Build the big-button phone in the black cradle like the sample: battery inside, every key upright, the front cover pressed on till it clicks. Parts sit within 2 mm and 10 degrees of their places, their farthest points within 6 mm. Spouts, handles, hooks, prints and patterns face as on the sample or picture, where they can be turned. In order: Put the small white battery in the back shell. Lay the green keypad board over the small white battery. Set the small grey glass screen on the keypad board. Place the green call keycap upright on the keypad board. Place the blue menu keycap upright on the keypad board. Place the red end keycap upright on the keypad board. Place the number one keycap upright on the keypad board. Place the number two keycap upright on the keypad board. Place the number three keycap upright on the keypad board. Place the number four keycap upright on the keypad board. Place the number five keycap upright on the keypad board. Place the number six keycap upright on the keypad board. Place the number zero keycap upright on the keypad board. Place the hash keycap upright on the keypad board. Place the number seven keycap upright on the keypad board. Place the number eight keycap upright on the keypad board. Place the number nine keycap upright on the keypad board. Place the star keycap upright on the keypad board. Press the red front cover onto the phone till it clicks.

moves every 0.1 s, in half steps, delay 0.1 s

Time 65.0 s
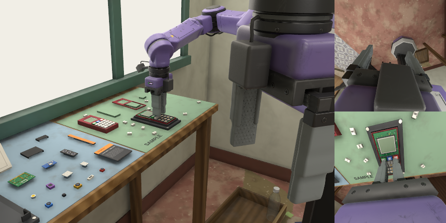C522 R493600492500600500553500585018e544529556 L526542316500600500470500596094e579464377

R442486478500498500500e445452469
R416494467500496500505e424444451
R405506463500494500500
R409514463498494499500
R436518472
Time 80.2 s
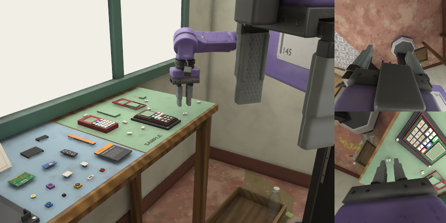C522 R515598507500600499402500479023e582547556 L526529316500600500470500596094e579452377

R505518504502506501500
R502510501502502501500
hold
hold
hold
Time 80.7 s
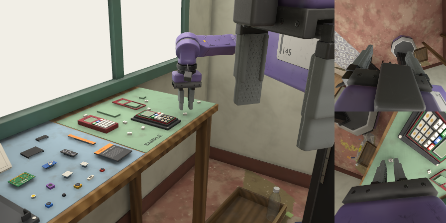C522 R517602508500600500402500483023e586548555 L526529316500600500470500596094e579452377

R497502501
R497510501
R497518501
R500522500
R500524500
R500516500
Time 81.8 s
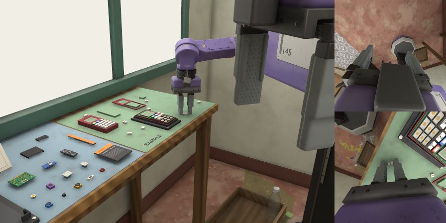C522 R516606508500600500402500483013e586549554 L526529316500600500470500596094e579452377

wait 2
R500500500500500500497
R500500500500500500506e494488506
Re489476513
R500496500e486468516
R500482500
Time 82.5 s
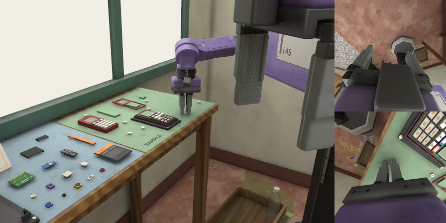C522 R516606508500600500402500483013e585547555 L526529316500600500470500596094e579452377

R495466496500494500500
R484454486500480500500
R466452469500460500500
R440466446500430500500
R421482429498408499500
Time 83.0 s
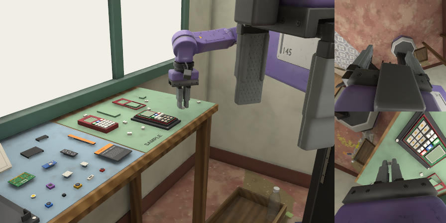C522 R513599505500600500405500468013e579542558 L526529316500600500470500596094e579452377

R419496428498406499500
R424500436498414499500
R443504455499436502500
R463508471499458502500
R482510483497478501500
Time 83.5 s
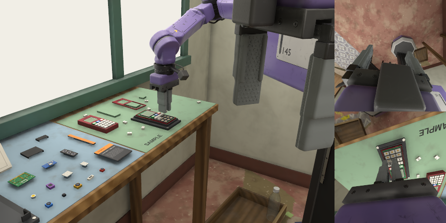C522 R497598492500600501441501419013e545517557 L525530316500600500470500596094e579452377

R494510494
R498506499
hold
hold
hold
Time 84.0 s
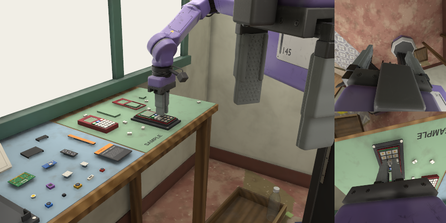C522 R496599491500600500447500415013e540510554 L526529316500600500471500596094e579452377

R500504500
R500508500
R498510499
R498510499
hold
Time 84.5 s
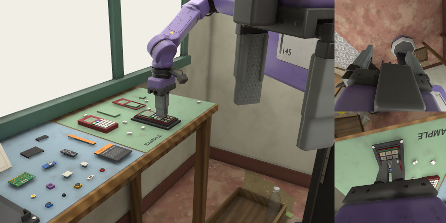C522 R496601491500600500447500415013e539510553 L526529316500600500470500596094e579452377

R500504500
hold
hold
hold
R500500500500500500510
R501500498500500500505
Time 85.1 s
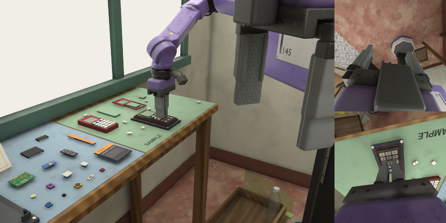C522 R495601491500600500447500415013e538510553 L526529316500600500470500596094e579452377

hold
hold
R500494500
R500488500
R498480506500504500500
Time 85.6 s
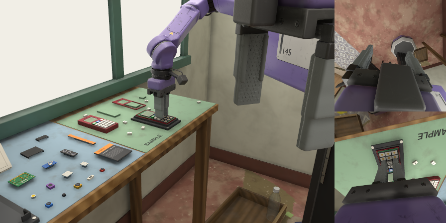C522 R495601490500600500447500415018e538510553 L526529316500600500470500596094e579452377

R494478517500508500500
R483480538500518500500
R471488566500532500500
R461496590500544500500
R456504605501552498500
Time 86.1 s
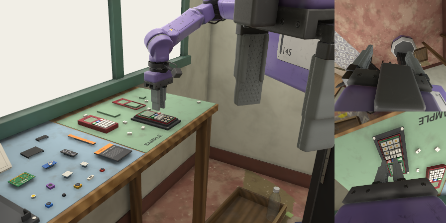C522 R492597498500600500436500423018e546518557 L526529316500600500470500596094e579452377

R457508608503554499500
R461514597503548499500
R469518572502536501500
R481520544502522501500
R490518522
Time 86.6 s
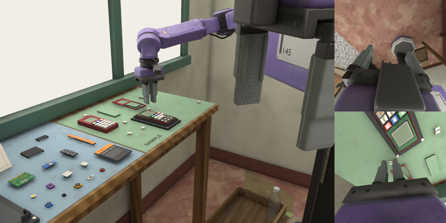C522 R484600517501600499414500449018e556532559 L526529316500600500470500596094e579452377

R497514509502504501500
R499510502
hold
hold
hold
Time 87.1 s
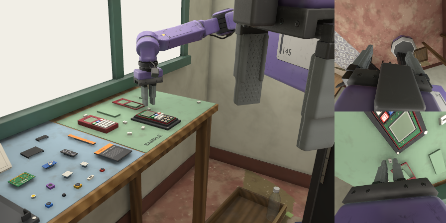C522 R483602519500600500413500451018e555532559 L526529316500600500470500596094e579452377

R500508500500498500500
R500516500500496500500
R500522500500496500500
R500522500
R500516500
hold
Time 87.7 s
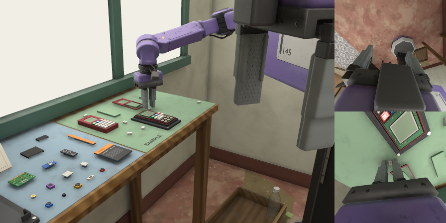C522 R483606519500600500414500450018e554531558 L526529316500600500470500596094e579452377

hold
R500500500
hold
R500500500500500500490
hold
hold
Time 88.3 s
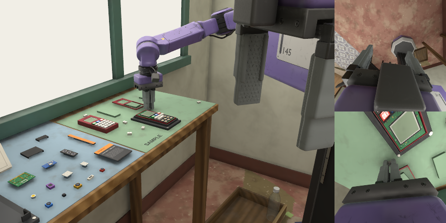C522 R483606519500600500414500450009e554531558 L526529316500600500470500596094e579452377

hold
R500498500500500500497
R500486500500500500506
R501472498500502500500
R508458490500512500500
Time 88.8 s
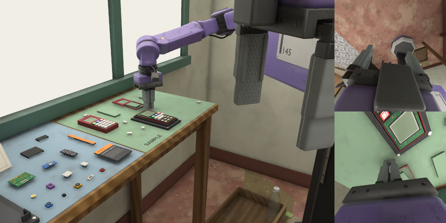C522 R483605519500600500414500450009e554531558 L526529316500600500470500596094e579452377

R515450475500528500500
R529460453500558500500
R542476432500584500500
R552492416500604500500
R554498410500610500500e494528492
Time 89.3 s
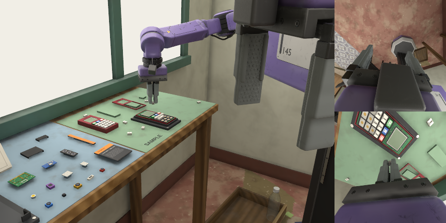C522 R488597511500600500401500485009e556533559 L526529316500600500470500596094e579452377

R552502416500606500500e491534489
R544504426498594499500e492538487
R533508448498566499500e494530487
R519510468498538499500
R509510486500516500500
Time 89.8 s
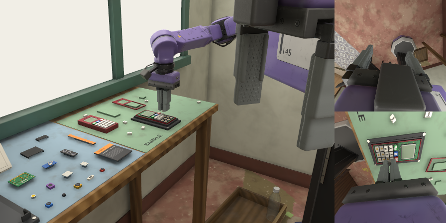C522 R498598495500600500413500550009e555539556 L526529316500600500470500596094e579452377

R503508497500506500500
hold
hold
hold
R498504499
R498508499
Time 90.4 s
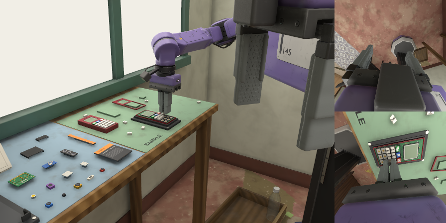C522 R498599494500600500416500554009e555541556 L526529316500600500470500596094e579452377

R498510499
R500510500
hold
hold
hold
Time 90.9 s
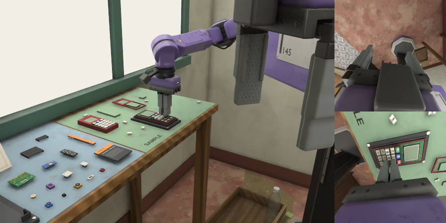C522 R498601494500600500416500554009e555542556 L526529316500600500470500596094e579452377

hold
R501500498500500500510
R500500500500500500505
R500500500
R500500500
R500496500
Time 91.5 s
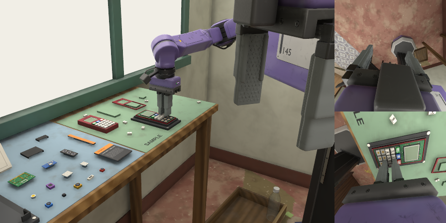C522 R498601494500600500416500554014e555542556 L526529316500600500470500596094e579452377

R500486500
R497480508500498500500
R490476524500492500500
R478482552500484500500
R467490584500476500500e530492510
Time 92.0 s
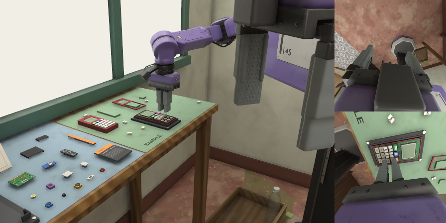C522 R497598496500600500414500551014e555540556 L526529316500600500470500596094e579452377

R456496610500468500509e537498510
R452500623500464500500e533496509
R450500629500462500500e523490508
R450500629502462501500e511486506
R449504624502462501500e501486504
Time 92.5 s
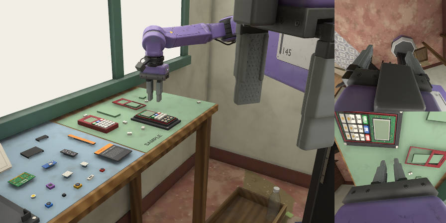C522 R486597523500600499404501526023e562538559 L526529316500600500470500596094e579452377

R453510615502464501500e489484502
R462516593502472501500e489490501
R476520564502482501500
R488520534502490501500
R496516513
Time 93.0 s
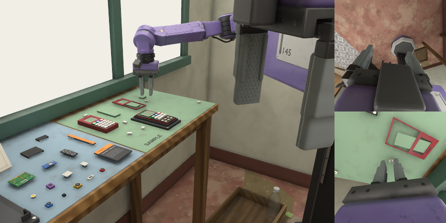C522 R479600541500600500400500508023e561536559 L525529316500600500470500596094e579452377

R499510502
R498506499
hold
hold
hold
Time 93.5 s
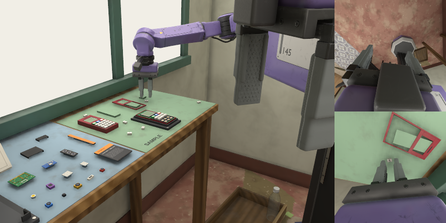C522 R479602541500600500400500507023e560536559 L526529316500600500470500596094e579452377

R501508498
R501516496500502500500
R501522498
R501522498
R500516500
hold
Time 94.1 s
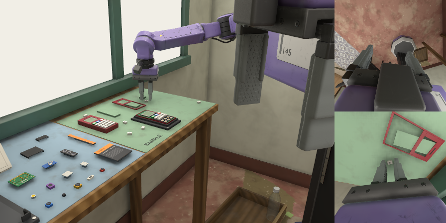C522 R479606541500600500400500508023e560536559 L526529316500600500470500596094e579452377

hold
hold
R500500500500500500488
hold
hold
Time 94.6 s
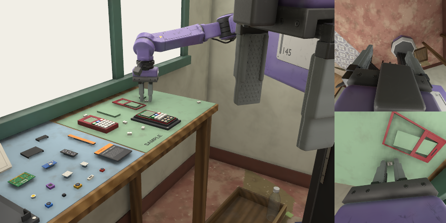C522 R479606541500600500400500508013e560536559 L526529316500600500470500596094e579452377

hold
R502496501
R502484501500500500497
R501468496500504500506
R506454483500518500500
R515450463500540500500
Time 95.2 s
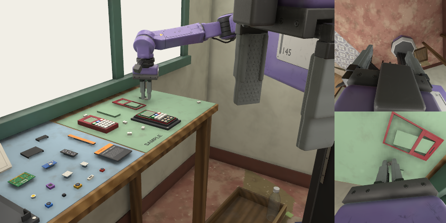C522 R479603541500600500400500509013e560536559 L526529316500600500470500596094e579452377

R529464434500572500500
R539480410500598500500
R544492395500614500500e508540488
R544498388498622499500e503548484
R545500384498626499500e500552481
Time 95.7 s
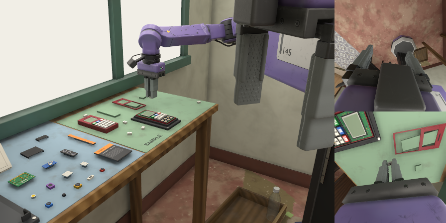C522 R486597524500600501424499565013e563540558 L526529316500600500470500596094e579452377

R547500385498626499500e494554475
R547500385500626500500e489560469
R547500387500626500500
R544502390500620500500
R540502400500610500500
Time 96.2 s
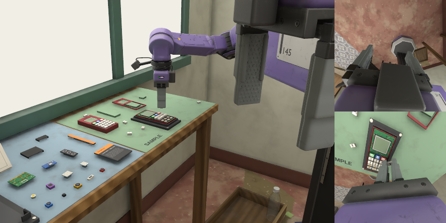C522 R496597500500600501509499600013e561552553 L526529316500600500470500596094e579452377

R529506426498582499500
R520510454497552501500
R509512480
hold
R500504500500502500500
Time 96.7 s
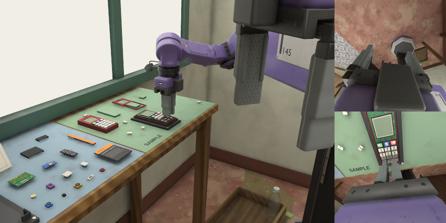C522 R501599487500600500553500585013e559561546 L526529316500600500470500596094e579452377

R500502500
hold
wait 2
R500504500
R500508500
R500512500
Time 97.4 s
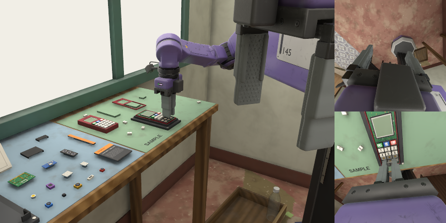C522 R501600487500600500554500584013e559561546 L526529316500600500470500596094e579452377

R500514500
hold
hold
hold
hold
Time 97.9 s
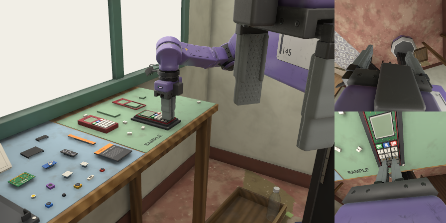C522 R501602487500600500554500584013e560562545 L526529316500600500470500596094e579452377

R500500500500500500510
R500500500500500500505
hold
hold
R500494500
R500484500
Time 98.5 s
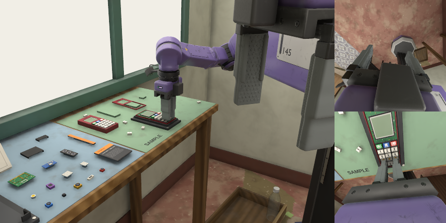C522 R501602487500600500554500584018e560562545 L526529316500600500470500596094e579452377

R504476506500492500500
R509474516500476500500e507480517
R520480534500450500500e526468530
R532490555500418500500e552456541
R541496571500396500505e573446546
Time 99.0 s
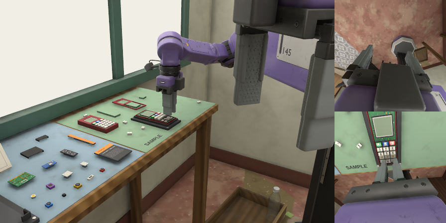C522 R502598489500600500542500591018e561559548 L525530316500600500470500596094e579452377

R547498579500384500500e586444540
R549498580502380501500e591444531
R546500581502378501500e594448521
R546500581503378499500e594448515
R548500582503378499500e595448507
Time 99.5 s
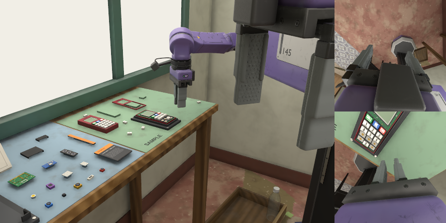C522 R512597506500600500461500592023e579547556 L526529316500600500470500596094e579452377

R548500582501378498500e592444502
R548500582500378500500e589442494
R548500582500378500500e584438490
R548500584502378501500e577436486
R544502581503380499500e566436486
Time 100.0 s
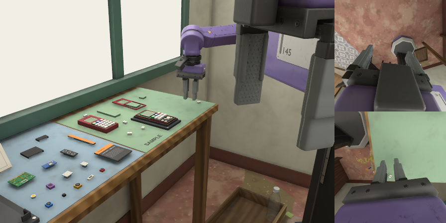C522 R522597523500600499403500525023e600536556 L526529316500600500470500596094e579452377

R542508575503386499500e553430488
R534516560501408498500e531428496
R524522540500440500500e509444499
R512522521500468500500e499462504
R506516508e490474505
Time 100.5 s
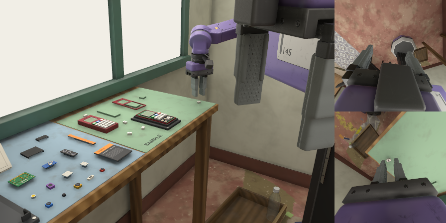C522 R531599538500600500413500452023e610521554 L526529316500600500470500596094e579452377

R501510503
hold
hold
hold
R501508498500498500500
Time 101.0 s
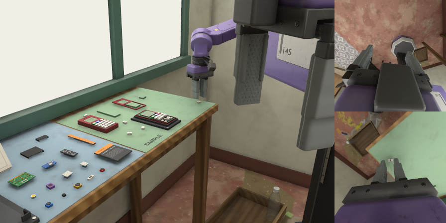C522 R531602539500600500415500447023e609518554 L526529316500600500470500596094e578451377

R499518497500496500500
R499524497
R501524498
R500516500
hold
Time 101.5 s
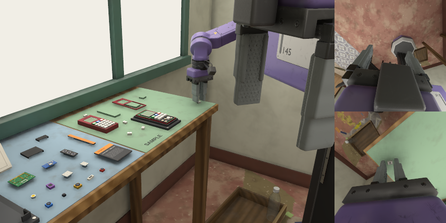C522 R531606539500600500416500445023e607519555 L526529316500600500470500596094e578451377

hold
hold
R500500500500500500487
hold
hold
hold
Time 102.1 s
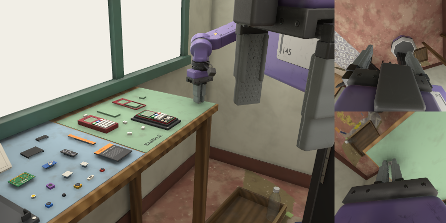C522 R531606539500600500416500445013e607519555 L526529316500600500470500596094e578451377

R500498500
R500484500500500500497
R499470497500502500506
R496454488500516500500
R489450477500536500500
R476462458500568500500
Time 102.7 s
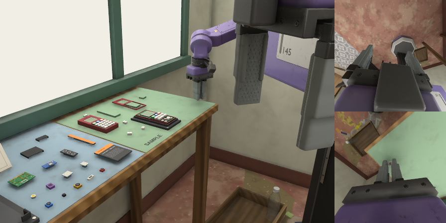C522 R531602538500600500415500447013e608518555 L526529316500600500470500596094e578451377

R465480442500594500500
R458494431500612500500
R457500426500620500500
R458500425500622500500e430562514
R458500425500622500500
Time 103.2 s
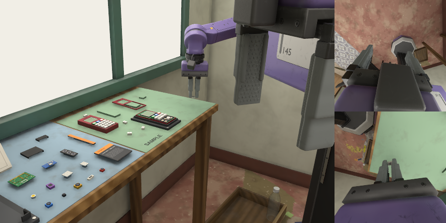C522 R524597526501600500401501512013e600526558 L526529316500600500470500596094e579451377

R456500424499622502500
R456500424499624502500
R456500424499624502500
R458498425500624500500
R457498426500622500500e403526493
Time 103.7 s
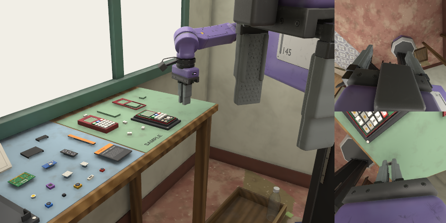C522 R514597510500600500450500586013e581537560 L526529316500600500470500596094e579452377

R457500426500622500500e403522488
R459502429499616502500e407520481
R463504435499606502500e420520479
R474506453499578502500
R485510470497548501500
